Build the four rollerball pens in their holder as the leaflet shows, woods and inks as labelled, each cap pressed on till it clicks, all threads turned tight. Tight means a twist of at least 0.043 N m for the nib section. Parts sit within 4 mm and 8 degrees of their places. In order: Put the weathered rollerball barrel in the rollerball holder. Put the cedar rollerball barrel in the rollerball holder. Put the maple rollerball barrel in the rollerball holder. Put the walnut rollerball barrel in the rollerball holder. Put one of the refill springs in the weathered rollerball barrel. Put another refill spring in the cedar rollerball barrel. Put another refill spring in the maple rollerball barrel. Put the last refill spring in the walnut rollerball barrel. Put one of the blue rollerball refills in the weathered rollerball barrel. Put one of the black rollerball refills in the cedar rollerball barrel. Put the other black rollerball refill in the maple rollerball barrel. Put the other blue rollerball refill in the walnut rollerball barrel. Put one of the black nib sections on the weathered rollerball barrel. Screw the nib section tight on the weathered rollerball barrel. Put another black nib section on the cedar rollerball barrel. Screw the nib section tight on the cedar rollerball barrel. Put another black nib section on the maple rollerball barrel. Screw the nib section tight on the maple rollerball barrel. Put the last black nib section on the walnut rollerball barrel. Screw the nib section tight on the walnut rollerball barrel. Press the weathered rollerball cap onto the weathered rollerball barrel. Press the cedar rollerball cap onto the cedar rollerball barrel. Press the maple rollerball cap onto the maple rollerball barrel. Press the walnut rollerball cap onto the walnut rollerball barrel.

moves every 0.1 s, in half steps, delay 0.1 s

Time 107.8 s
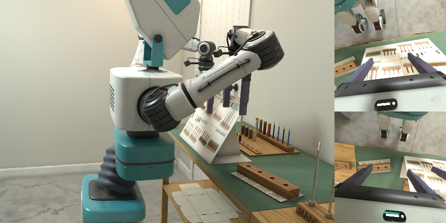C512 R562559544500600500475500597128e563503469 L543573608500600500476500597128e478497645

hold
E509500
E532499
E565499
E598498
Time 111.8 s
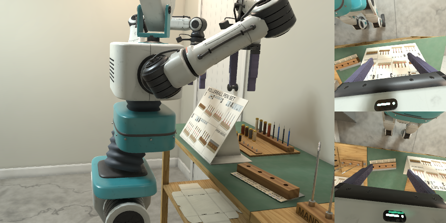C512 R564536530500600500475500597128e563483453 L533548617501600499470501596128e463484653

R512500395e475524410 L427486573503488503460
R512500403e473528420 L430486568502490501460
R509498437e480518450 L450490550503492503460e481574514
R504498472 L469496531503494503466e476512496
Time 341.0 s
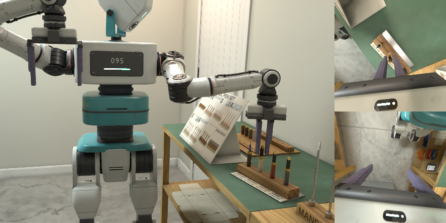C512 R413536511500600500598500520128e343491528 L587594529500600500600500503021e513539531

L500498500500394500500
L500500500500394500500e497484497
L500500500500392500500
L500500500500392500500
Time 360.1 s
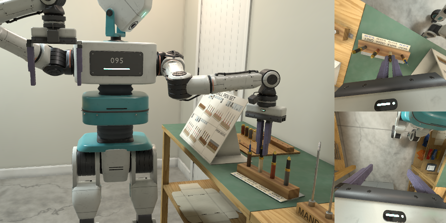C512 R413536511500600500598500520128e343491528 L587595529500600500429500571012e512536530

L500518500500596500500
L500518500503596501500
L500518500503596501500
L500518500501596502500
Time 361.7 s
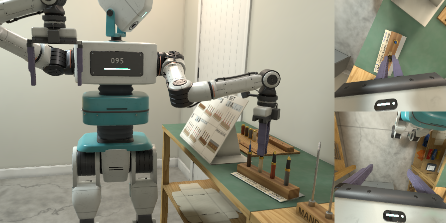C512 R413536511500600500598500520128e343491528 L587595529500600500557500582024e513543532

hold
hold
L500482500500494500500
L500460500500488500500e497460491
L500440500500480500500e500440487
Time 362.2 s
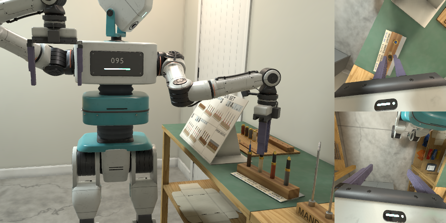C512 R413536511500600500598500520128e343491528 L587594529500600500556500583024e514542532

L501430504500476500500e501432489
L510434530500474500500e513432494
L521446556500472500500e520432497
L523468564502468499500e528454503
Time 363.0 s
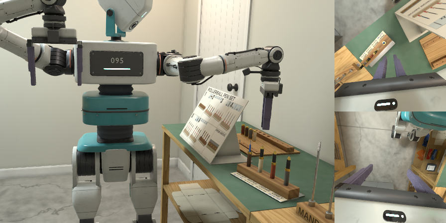C512 R413536511500600500598500520128e343491528 L593576546500600500516500599024e521522530

L527506601502466499500
L522508604502468499500
L515508602500470500500
L509506596500470500500
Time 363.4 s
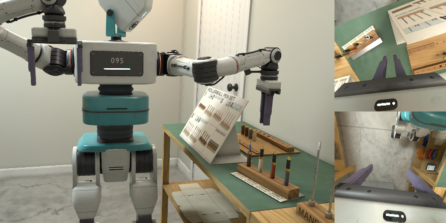C512 R413536511500600500598500520128e343491528 L599577568500600500490500599024e533523534

L504506589503468501500
L499506585503466501500
L494506584500464500500
L490504590500464500500
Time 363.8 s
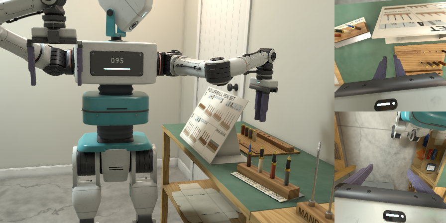C512 R413536511500600500598500520128e343491528 L600578588500600500466500594024e545523539

L487504595502464499500
L485506600502464499500
L482508603502464499500
L482506605500464500500
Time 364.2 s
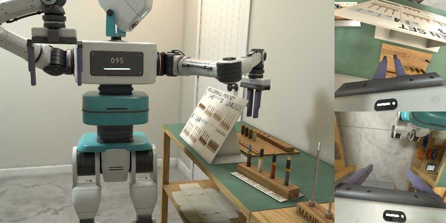C512 R413536511500600500598500520128e343491528 L597579612500600500438500579024e556523547

L482506603500464500500
L482506603501464502500
L482506603503464501500
L482506603502464499500
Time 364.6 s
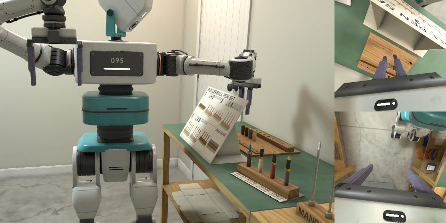C512 R413536511500600500598500520128e343491528 L593581635500600499419500559024e570522562

L482508599502464499500
L486510585502464499500
L489512569502466499500
L489516561502468499500
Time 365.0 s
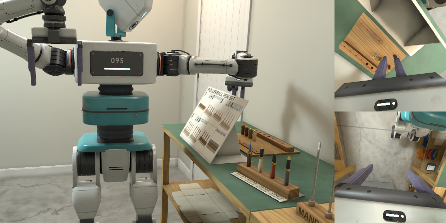C512 R413536511500600500598500520128e343491528 L589583655500600500406500534024e579522579

L489522556500472500500
L490544558500484500500
L490566558
L494568540
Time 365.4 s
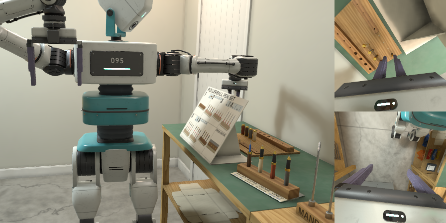C512 R413536511500600500598500520128e343491528 L587591668500600499402500518024e582522592

L497556518
L499536503
L499520498
L500510500
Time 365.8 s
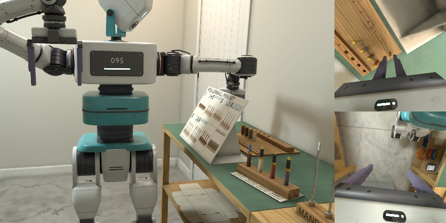C512 R413536511500600500598500520128e343491528 L586601672500600499402500518024e583522598

L500506500
hold
hold
hold
L500516500
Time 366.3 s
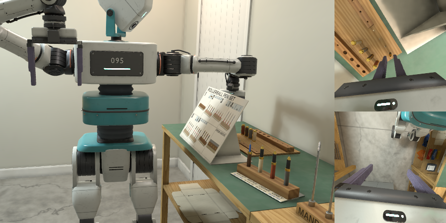C512 R413536511500600500598500520128e343491528 L586602672500600500402500518024e583522598

L502534499
L502544499
L499544498
L498538501
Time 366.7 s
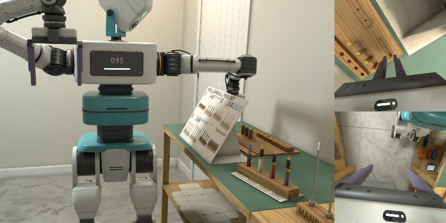C512 R413536511500600500598500520128e343491528 L586609672500600500402500518024e584522599

L500528500
L500516500
L500504500
hold
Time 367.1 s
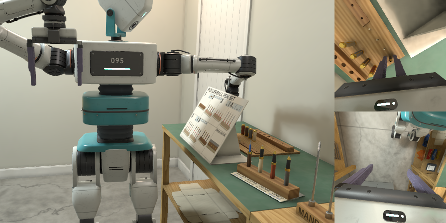C512 R413536511500600500598500520128e343491528 L586615672500600500402500519024e584522601

L500500500500500500476
L500500500
hold
hold
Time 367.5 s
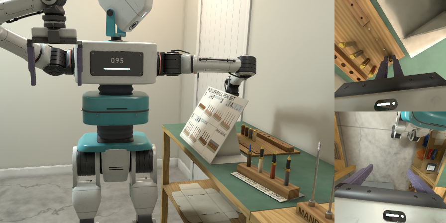C512 R413536511500600500598500520128e343491528 L586615672500600500402500519012e584522601

hold
hold
L500478500500494500500
L500452500500486500500
L499424498500478500500
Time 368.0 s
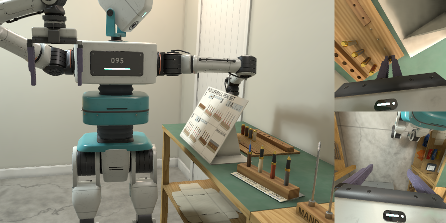C512 R413536511500600500598500520128e343491528 L586613672500600500401500517011e584522600

L501404496500474500500
L502398487500472500500
L504400475498470501500
L507416464498468501500
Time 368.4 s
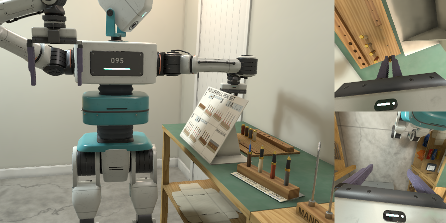C512 R413536511500600500598500520128e343491528 L587591669500600501400500495011e583522595

L507436451498468501500
L511460431498468501500
L515480413500468500500
L518490401500468500500
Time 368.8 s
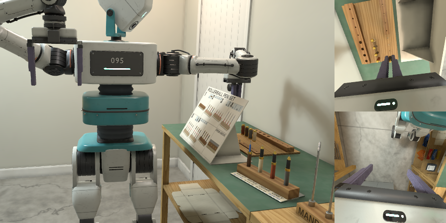C512 R413536511500600500598500520128e343491528 L588579659500600500404500474011e581522585

L518494397498470501500
L518494397498472501500e452482413
L518494397498470501500
L520494394498470501500
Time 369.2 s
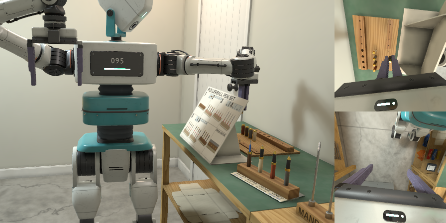C512 R413537511500600500598500520128e343491528 L593577634500600500414500450011e572521565

L520494394500470500500e438490428
L518494395500470500500e437478437
L518494397497470499500e440486446
L518494395497470499500e442500454
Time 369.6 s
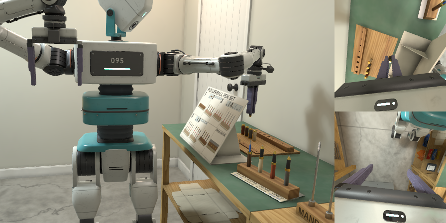C512 R413536511500600500598500520128e343491528 L596576613500600501426500433011e558518549

L514494396498468501500e441506456
L508494403500466500500
L501494407500466500500e446488470
L492494408498468501500e437474468
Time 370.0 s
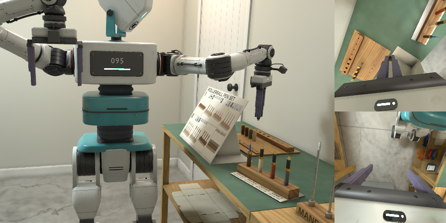C512 R413536511500600500598500520128e343491528 L599574588500600501447501415011e545519539

L485494404497470499500e436482473
L476494403499472498500
L467494401500474500500
L458494405498474501500
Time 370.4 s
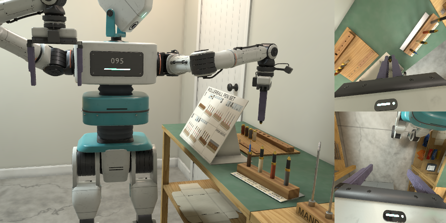C512 R413537511500600500598500520128e343491528 L595573567501600501467501406011e531517533

L449494410498472501500
L447498418500470500500
L451504430500472500500
L463520451499482503500
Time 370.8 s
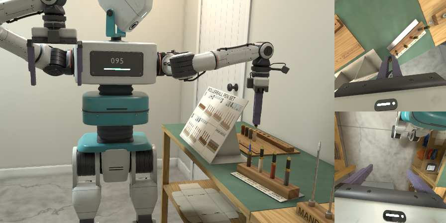C512 R413536511500600500598500520128e343491528 L584572548501600501487501401011e514519529

L477532470
L491528486
L497518497
L500510500
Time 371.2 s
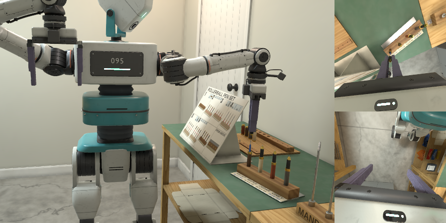C512 R413536511500600500598500520128e343491528 L580578542500600500493500400011e507523529

L500506500
hold
hold
hold
L501512502
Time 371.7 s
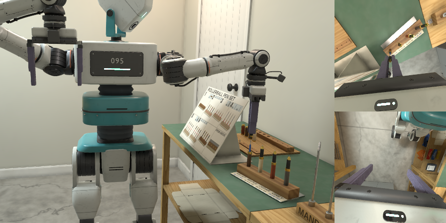C512 R413536511500600500598500520128e343491528 L580579542500600500493500400011e507523529

L503526501
L503536501
L500540500e494512500
L500544500499500498500e492514501
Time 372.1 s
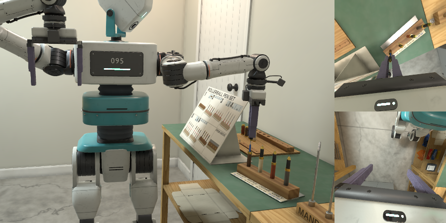C512 R413536511500600500598500520128e343491528 L580584542500600500493500400011e507526529

L500544500e494524502
L500536500
L500526500
L500514500
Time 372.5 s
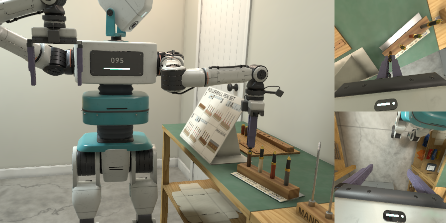C512 R413536511500600500598500520128e343490528 L580593542500600500493500400011e506530529

hold
hold
hold
L500506500500544500500
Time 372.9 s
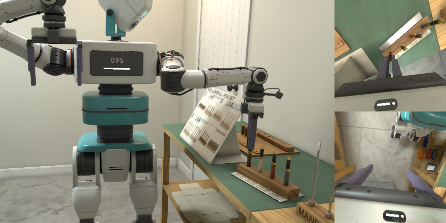C512 R413537511500600500598500520128e343491528 L580594542500600500493500400011e506531529

L500506500500590500500
L500506500500606500500
L500506500500608500500
L500506500500608500500e504502501
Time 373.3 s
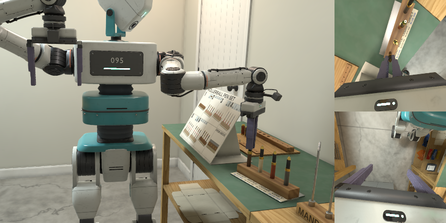C512 R413537511500600500598500520128e343491528 L580594542500600500443500418011e506532529

L502506499500606500500
L500506500500606500500
L500506500500608500500
L500506500500608500500
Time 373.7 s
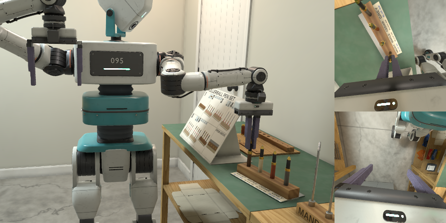C512 R413536511500600500598500520128e343491528 L580594542500600500400500494011e506533529

L502506499500608500500
L502506499500608500500
L500506500502608499500
L500506500502608499500e501508502
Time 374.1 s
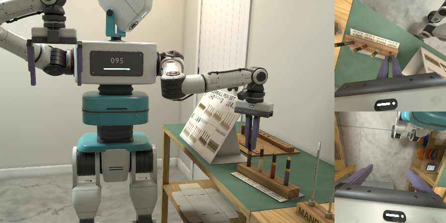C512 R413536511500600500598500520128e343491528 L580594542500600500427500569011e506536530

L501506502500608500500
L501506502500608500500
L502506499500606500500
L502506499502606499500
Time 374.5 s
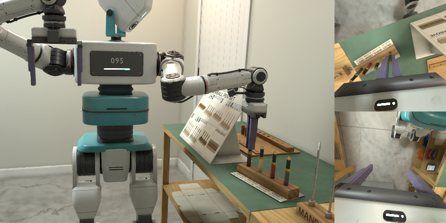C512 R413536511500600500598500520128e343491528 L580594542500600500500500600011e507538530

L500506500502608499500
L500504500500608500500
L500504500500608500500
L500506500500608500500e501512504
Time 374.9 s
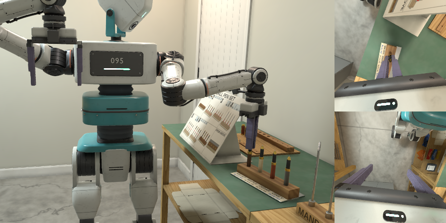C512 R413536511500600500598500520128e343491528 L580594542500600500565500576011e507542531

L500506500500608500500
L500506500500608500500e497494499
L502506499500608500500
L500506500500608500500e498504501
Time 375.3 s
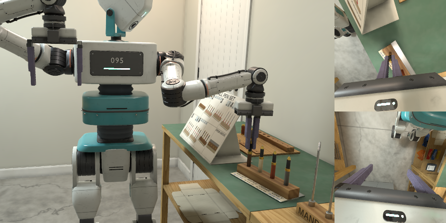C512 R413536511500600500598500520128e343491528 L580594542500600500600500495011e507543531

L500504500500608500500
L500504500500606500500
L500506500500600500510
L500506500500562500500
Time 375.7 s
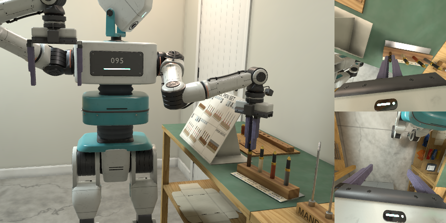C512 R413536511500600500598500520128e343491528 L580594542500600500566500425011e508545532

L500504500500522500500
hold
L500500500500494500500
L500498500500456500500
